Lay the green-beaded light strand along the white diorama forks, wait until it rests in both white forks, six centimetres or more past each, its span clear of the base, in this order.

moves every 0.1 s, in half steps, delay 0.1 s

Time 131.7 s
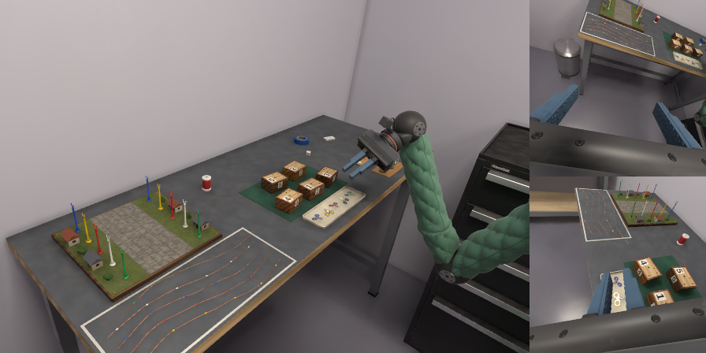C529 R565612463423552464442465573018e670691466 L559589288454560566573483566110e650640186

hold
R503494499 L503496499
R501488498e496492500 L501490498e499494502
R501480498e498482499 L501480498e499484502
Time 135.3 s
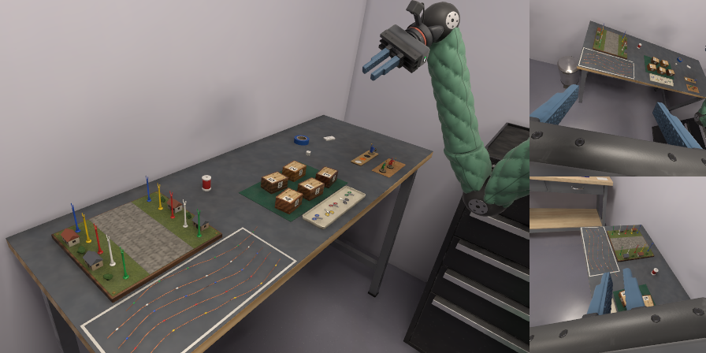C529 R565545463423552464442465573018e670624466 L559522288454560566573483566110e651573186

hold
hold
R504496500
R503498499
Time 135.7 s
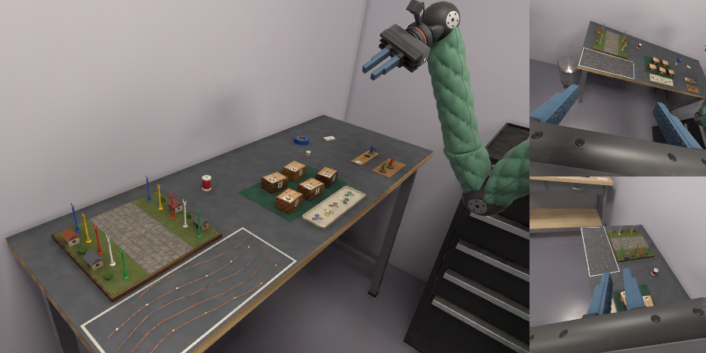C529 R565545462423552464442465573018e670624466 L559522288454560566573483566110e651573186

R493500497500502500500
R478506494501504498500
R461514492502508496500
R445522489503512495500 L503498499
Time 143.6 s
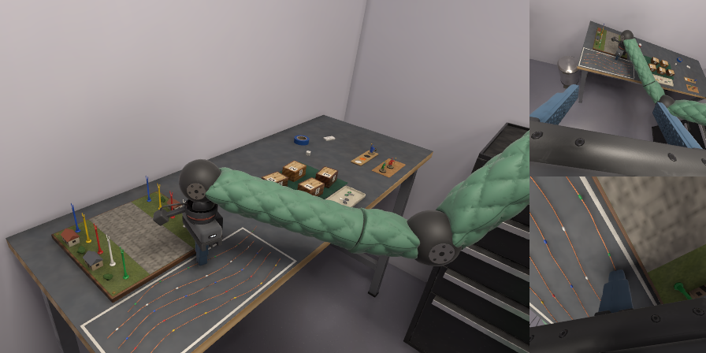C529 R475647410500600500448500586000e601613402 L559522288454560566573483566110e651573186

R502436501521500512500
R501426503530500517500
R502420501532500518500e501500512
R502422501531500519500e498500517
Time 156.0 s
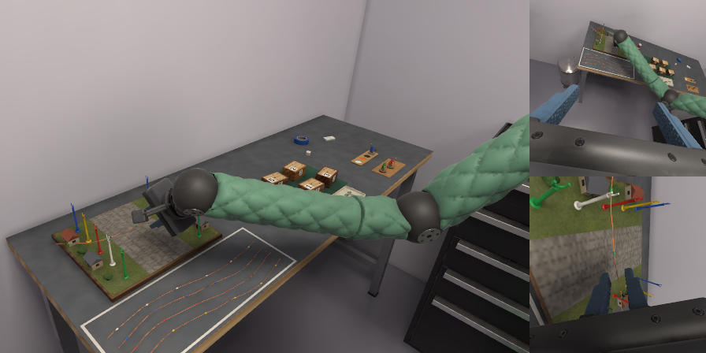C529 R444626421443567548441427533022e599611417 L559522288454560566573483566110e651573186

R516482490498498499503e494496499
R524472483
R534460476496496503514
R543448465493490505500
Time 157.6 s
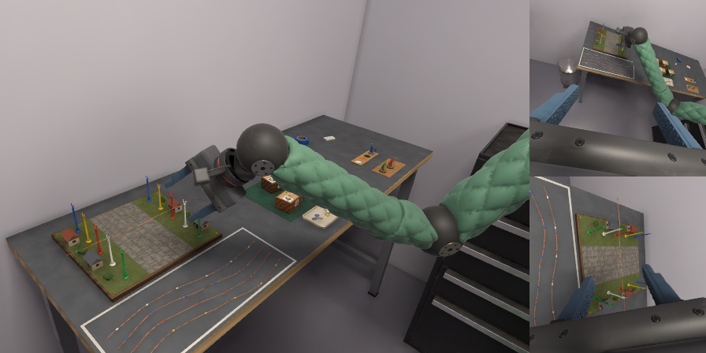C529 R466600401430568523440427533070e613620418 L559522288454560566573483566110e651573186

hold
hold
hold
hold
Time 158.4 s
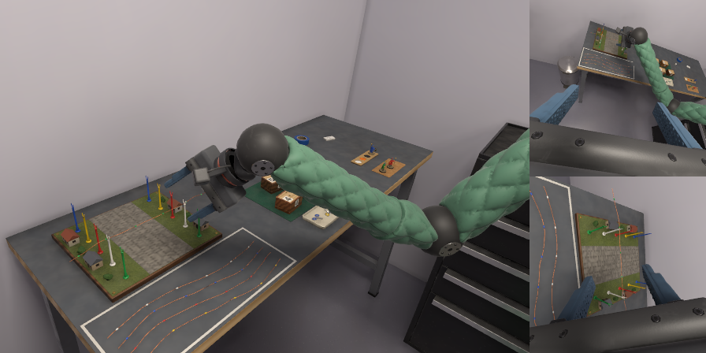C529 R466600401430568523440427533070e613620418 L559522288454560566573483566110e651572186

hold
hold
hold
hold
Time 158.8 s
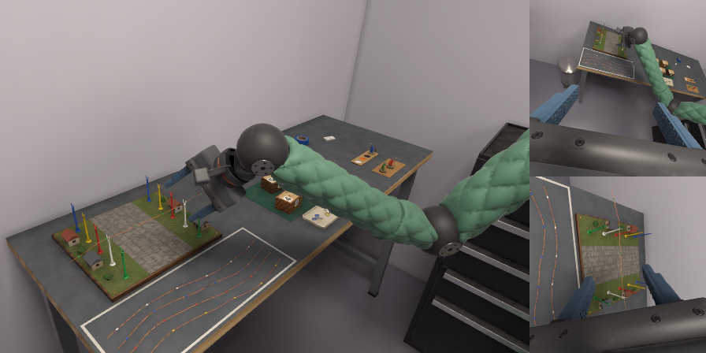C529 R466600401430568523440427533070e613620418 L559522288454560566573483566110e651572186

hold
hold
hold
hold
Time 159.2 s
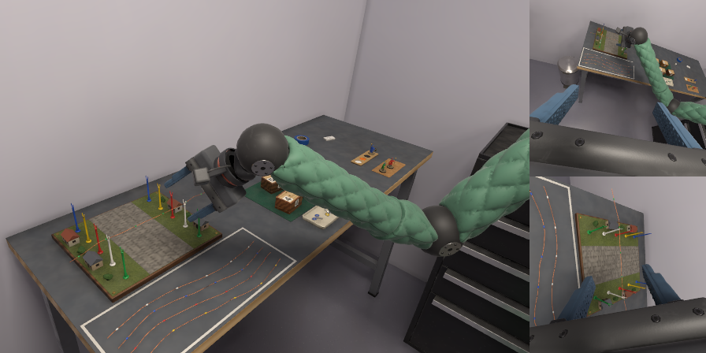C529 R466600401430568523440427533070e613620418 L559522288454560566573483566110e651572186

hold
hold
hold
hold
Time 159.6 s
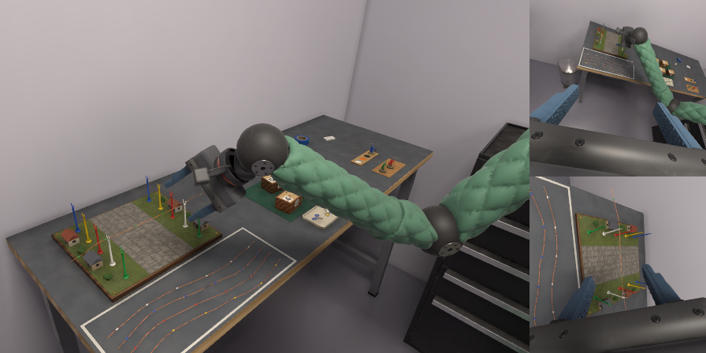C529 R466600401430568523440427533070e613620418 L559522288454560566573483566110e651572186

hold
hold
hold
hold
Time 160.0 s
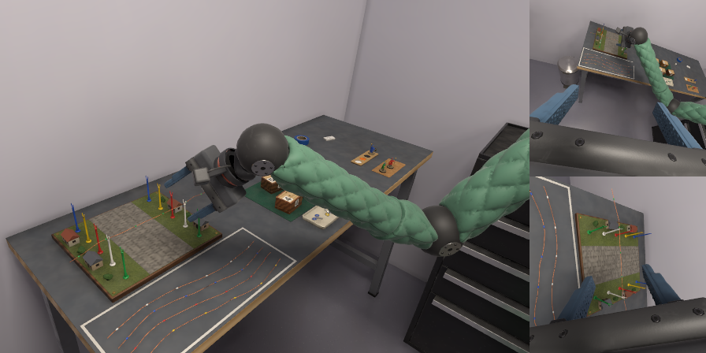C529 R466600401430568523440427533070e613620418 L559522288454560566573483566110e651572186

hold
hold
hold
hold
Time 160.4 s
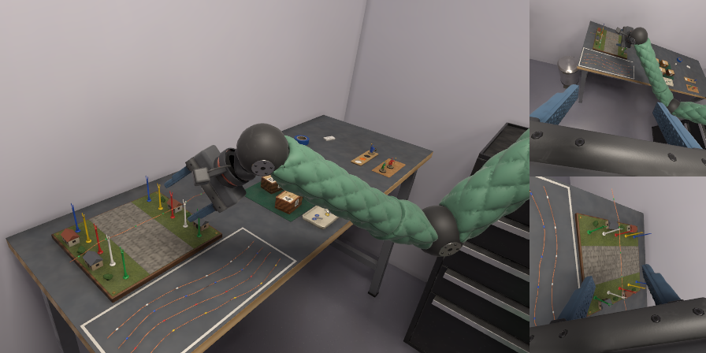C529 R466600401430568523440427533070e613620418 L559522288454560566573483566110e651572186

done
